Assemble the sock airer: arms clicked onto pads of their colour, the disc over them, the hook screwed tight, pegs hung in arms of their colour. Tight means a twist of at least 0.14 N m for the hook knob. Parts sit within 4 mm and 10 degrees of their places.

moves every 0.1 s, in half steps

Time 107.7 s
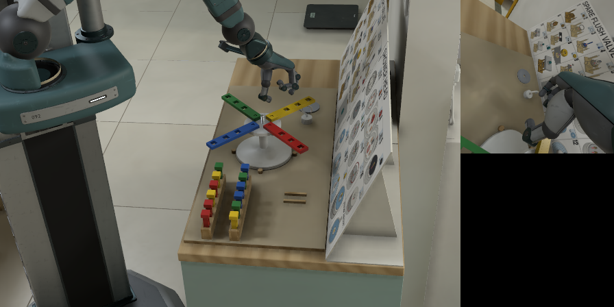C536 R520742640503598482583507556035t515512611i515581612m507544575e450612612

R574538594508498495500
R572538593509498496500
R565538582
R551540566507498497500
R534542544
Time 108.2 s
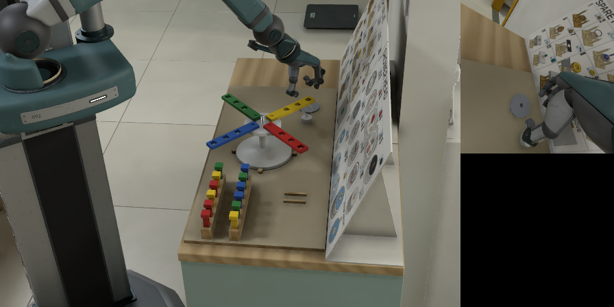C536 R537753660505599488582503557035t515512611i515581612m507544575e458632622

R514540523
R503532507
hold
hold
R498500499
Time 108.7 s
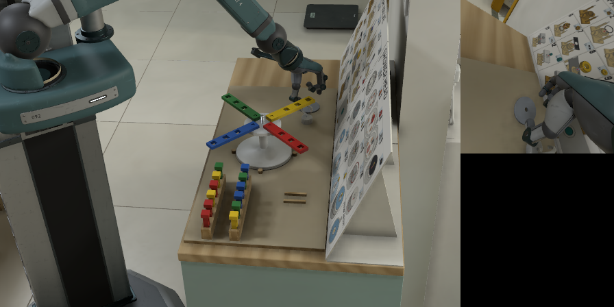C536 R538758662506599488582502557035t515512611i515581612m507544575e460639623

hold
R498510499
R498528499502502501500
R500536500
R500532500
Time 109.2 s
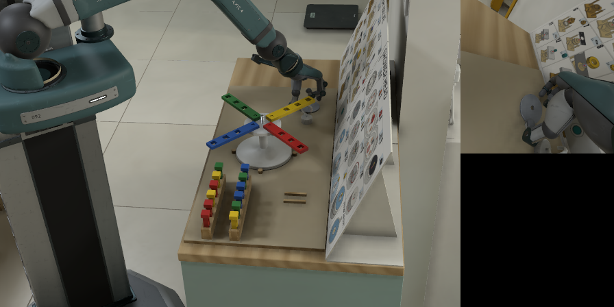C536 R538763662505599489583502556035t515512611i515581612m507544575e461643624

R498520499
R500508500
R498506499
hold
hold
R497506498t501505495i501496496
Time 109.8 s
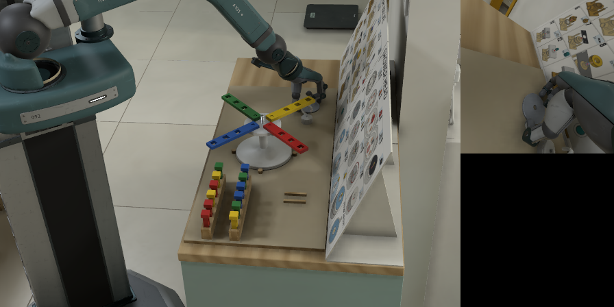C536 R538765662506599489583501556034t515513611i515581611m507544575e461645624

R498508499
R498508499i501495497
R498506499t500499502i500498501m500500499
Rt499501503i500496501m500500497
hold
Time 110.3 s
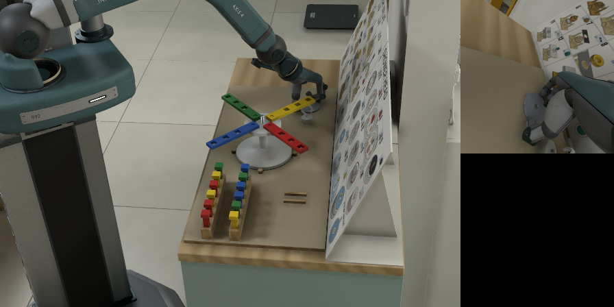C536 R538765662506599489583501556032t515514609i515579609m507544573e461645624

Rt501504499i501495498m500500497
Rt501504499m500500497
hold
Rm500500497
R498502499
R498498499
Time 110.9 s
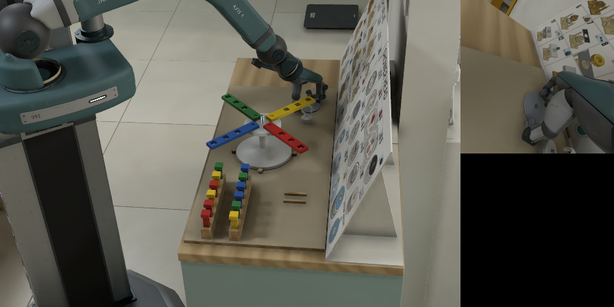C536 R538765662505599489583502556032t515514609i516579608m507544568e461645624

R498492499
R498488499
R498482499m500500498
R500476500t500505499
R500466500
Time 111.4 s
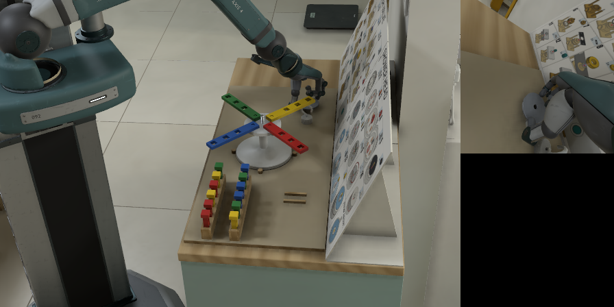C536 R538762662505599489583502556032t516514609i516579608m507544566e460642624

R500462500t500506499i501495499m500501498
R500458500
R500460500
R500468500i500495499m500501498
R500480500
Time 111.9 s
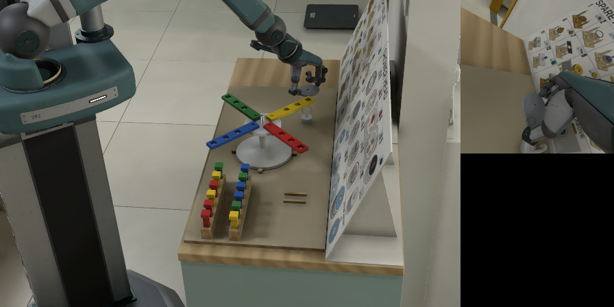C536 R538752662505599489583502556032t516515609i516579608m507545564e458634623

R498490499
hold
R500500500
hold
R500496500
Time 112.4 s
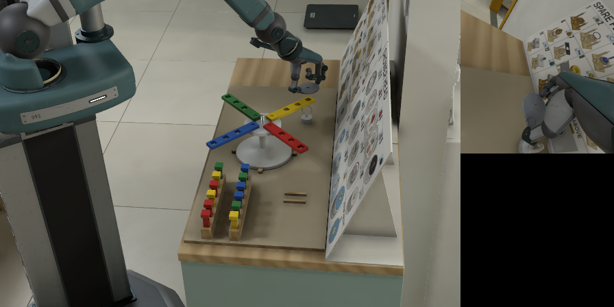C536 R538751662505599489583502556032t516515609i516579608m507546563e458634622

R497480493
R489464484500502500500
R472452457500504500500
R457450432500508500500
R444456412499510502500
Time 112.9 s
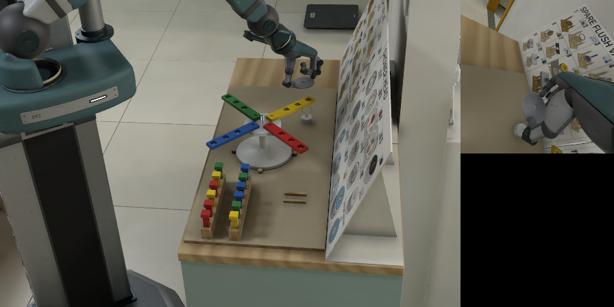C536 R532741653505599489584501554032t516515609i516579608m507546563e454622618

R436464398499512502500
R433468391499514502500
R433470391498516503500
R435472392498516503500
R437474396498518503500
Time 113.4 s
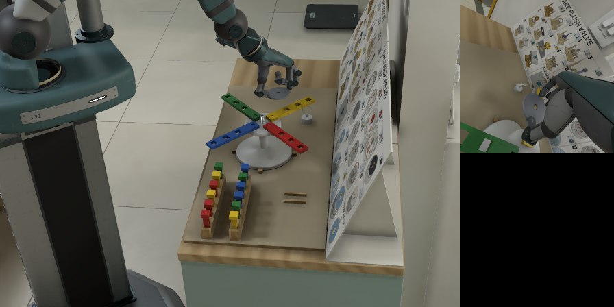C536 R515733626503599488591502542032t516515609i516579608m507545563e445604605

R447486411499516502500
R460500431499512502500
R480520460
R494532482499502502500
R500526493
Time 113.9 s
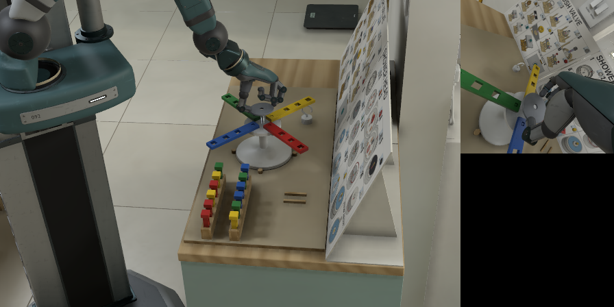C536 R506734612501599487594503534032t516515609i516579608m507545563e443601599

hold
hold
R500498500500500500500
hold
hold
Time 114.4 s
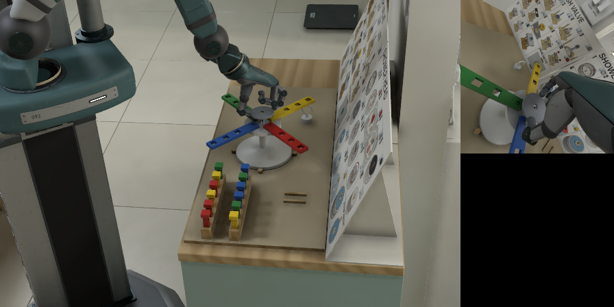C536 R506736612501599487594504534032t516515609i516579608m507545563e444602599

R500500500504506500500
R500502500509514501500
R500504500511516502500
R501506498508514502500
R501508498506508501500
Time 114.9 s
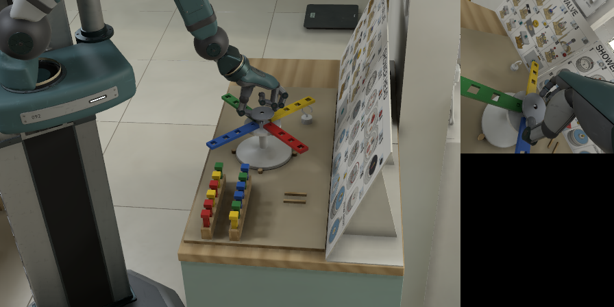C536 R506737612499600494597503524032t516515609i516579608m507545563e444603599

R498512499
R498516499
R498518499500500500500
R500510500
R500504500
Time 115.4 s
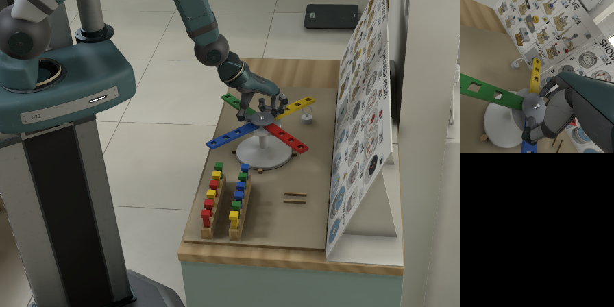C536 R506740612498600495597503523032t516515609i516579608m507545563e447605599

hold
hold
R500498500t500504499i501496500
R500496500t500502500i500499500
Rt500499502i500501502
R500494500t499498503i499503504
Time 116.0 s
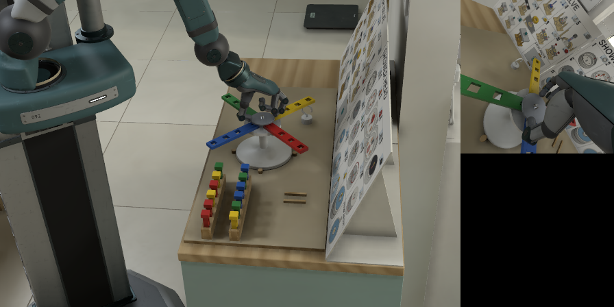C536 R506740612498600495597503523032t516515609i516579609m507545563e447605599

R500484500t500498503
R498472499t500498502i500502503m500499505
R498458499m500498507
R500454500m500498507
R500468500t500499500m500500506
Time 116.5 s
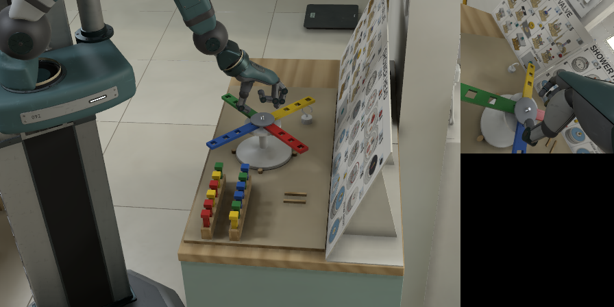C536 R506732612499600495597503523036t516512613i515582613m507543569e441599598

Rm500500505
hold
R500500500
hold
Rt500498503i499503504
Rt502491508i499511509
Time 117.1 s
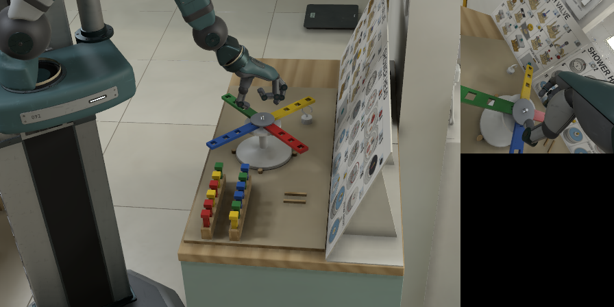C536 R506730612498600495597503523037t516511613i515583615m507543574e440598598

Rt501484510i499518510
Rt499481507i501518505
Rt498486503i501509502
Rt501492500i501505500
Rt500497500
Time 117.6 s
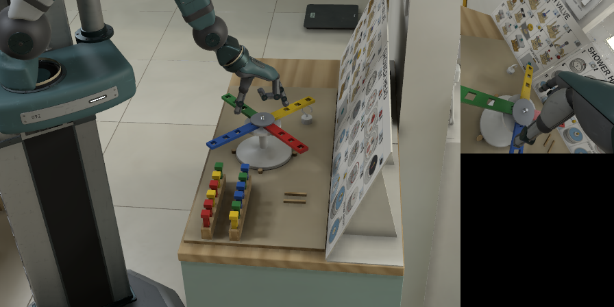C536 R506730612498600495597503523070t516489623i515605624m507543574e440598598

hold
hold
R518504520490484508500t500506501i500494501
R538508545480464518500t500514501i500487501
R561514573468442530500i500488500
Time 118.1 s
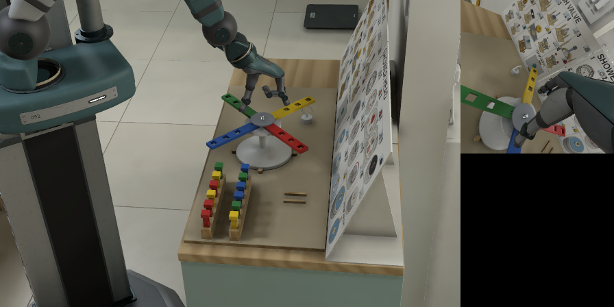C536 R510731616493599487593511535063t516492624i515597626m507543574e442601600

R576518591464424536500t500511501i500493499
R578518595465420537500i500491499
R572518589471426536500t500504498i500488500
R564518579477434533500t500508499i500488500
R552520565483444527500t500510500i500488500
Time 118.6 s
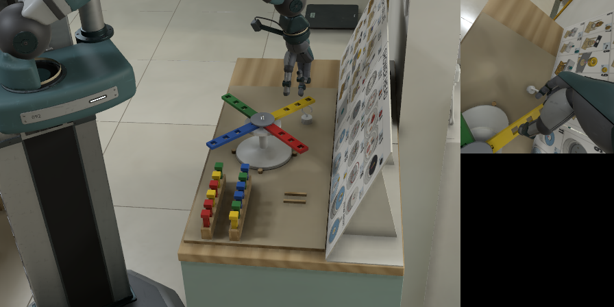C536 R529736637484585450543551574040t516507624i515579625m507543574e458627615

R544522555488452523500t500511500i500488500
R531526538492466516500t500511500i500488500
R515536518496484507500t499510500i500490500
R504530505500496500500t500510500i500495500
R502514501t500510500i500496500
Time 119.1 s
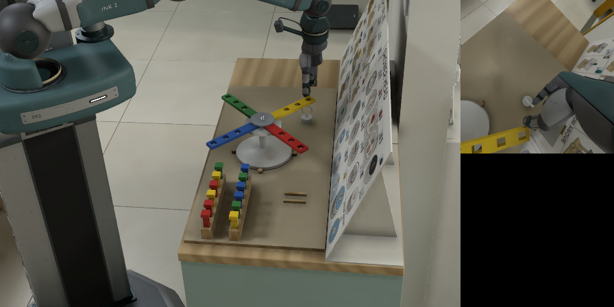C536 R535744645487580441516560578016t515522625i515564625m507543574e464653621

Rt500501499i500496499
Rt501510497i502486496m500500498
Rt500504500i499500500m499500500
R499510497t499502501i499504501
R499528497500502500500t499500501i499507502m500500501
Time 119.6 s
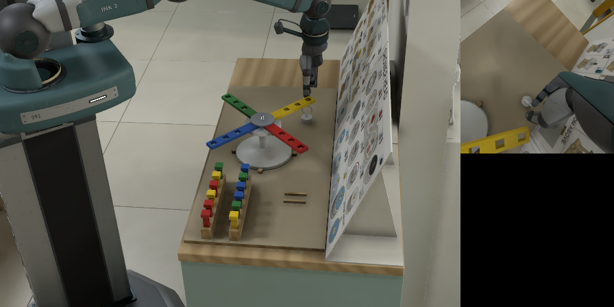C536 R535745645487580441517560578006t516531624i516559625m506544574e464654621

R501538498t500506498i501495498
R501540498500502500500t500502500i500501500
R500528500
R500512500t500498501
R500502500
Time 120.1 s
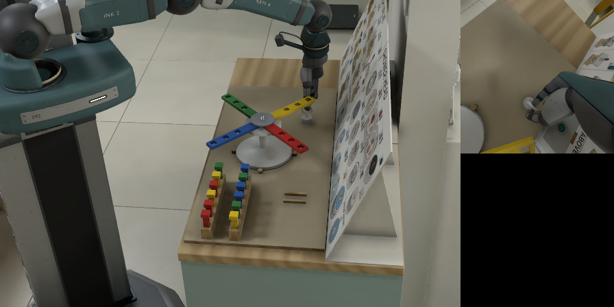C536 R535753645486580441518560578005t515532624i516561625m506544574e464661621

hold
hold
Rt500505500i500497500
hold
Ri500496500
Rt500504500i501496500
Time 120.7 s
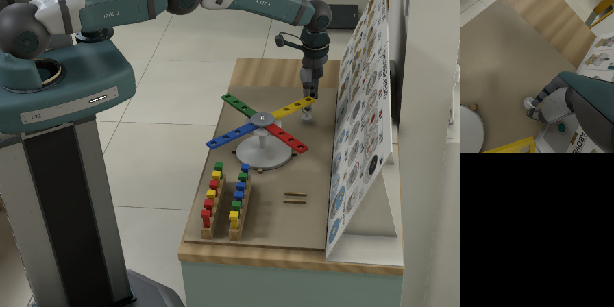C536 R535753645487580441518560578000t515536624i516558625m506544574e465661621

Rt500504500
Rt500504500i501496500
Rt500504500i500496500
Rt500504500i500496500
Rt500501500i500498500
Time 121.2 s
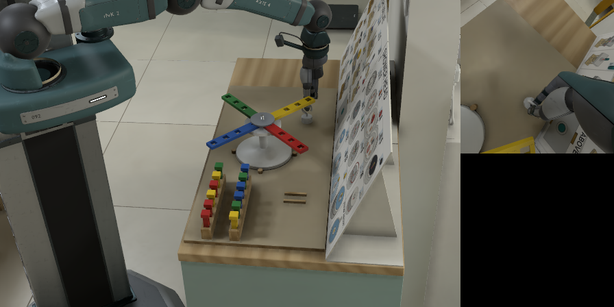C536 R535753645487580441518560578000t515541625i516554626m506544574e465661621

Rt500506498i501495498m500500499
Rt500508497i501493497m500500497
hold
Ri501494498m500500497
Rm500500497
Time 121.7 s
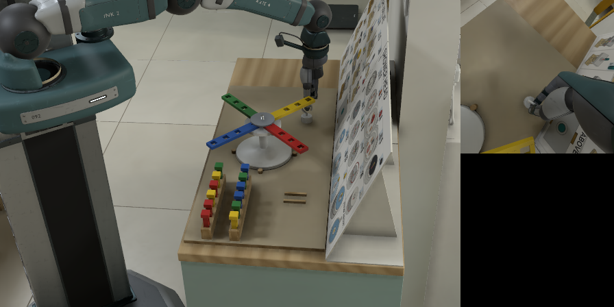C536 R535753645487580441518560578000t515543624i517552625m506544570e465661621

Rm500500497
Rm500500497
R500494500m500500497
R500482500m500500497
R498468499
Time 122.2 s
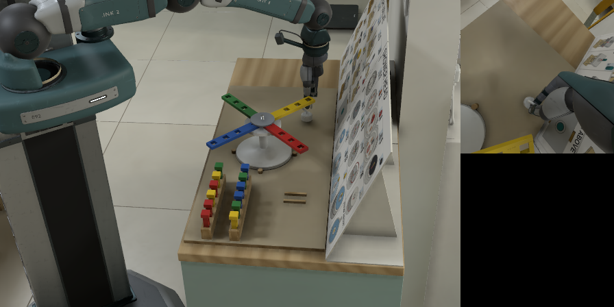C536 R535750645486580441518560578000t515543624i517552625m507544566e464659621

R500454500m500501498
R500452500
R500456500
R498470499
hold
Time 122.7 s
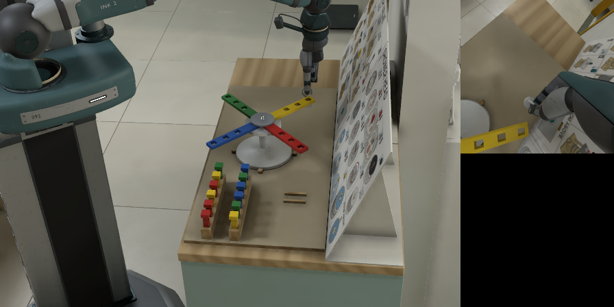C536 R535740645487580441518560578000t515543624i517552625m507545564e464651621

R500496500
hold
hold
R498480499500498500500
R495458497500494500500
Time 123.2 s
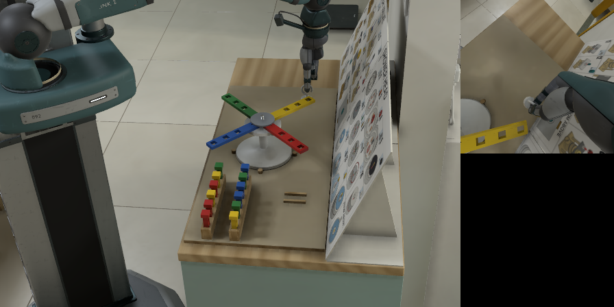C536 R535737645487580441517560578000t515543624i517552625m507545564e463649621

R486436489500478500500
R474426477499458502500
R458436461498434503500
R445456448500414504500
R439472439500402504500
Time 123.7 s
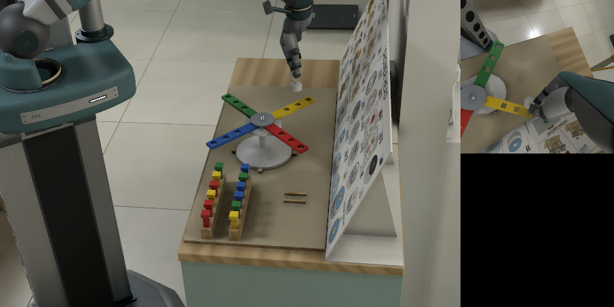C536 R527723636519580443473560575000t515543624i517552625m507545564e456625617

R436480435501400505500
R437482434500400507500
R439484432500402507500
R441484431503406507500
R445488436503412507500
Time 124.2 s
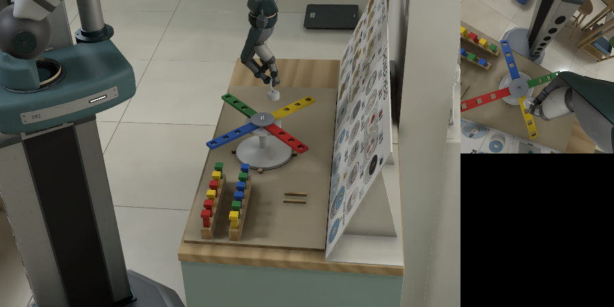C536 R512718619553582479422557525000t515543624i517552625m507545564e444604607

R455498447503428507500
R466510460501448505500
R483524478501470503500
R494532491
R498524499
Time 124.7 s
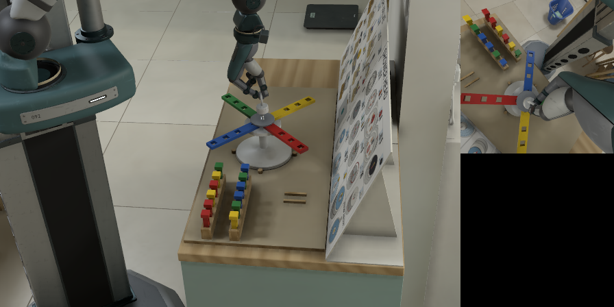C536 R506723613555584499416555499000t515543624i517552625m507545564e441600603

hold
hold
hold
R500502500
R498504499
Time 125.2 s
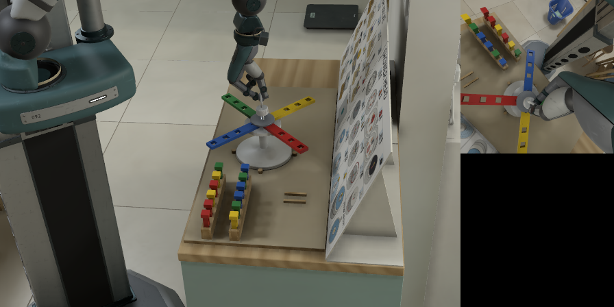C536 R506724613555584498416555499000t515543624i517552625m507545564e442601603

hold
R498502499
R498504499
R500506500
R500506500
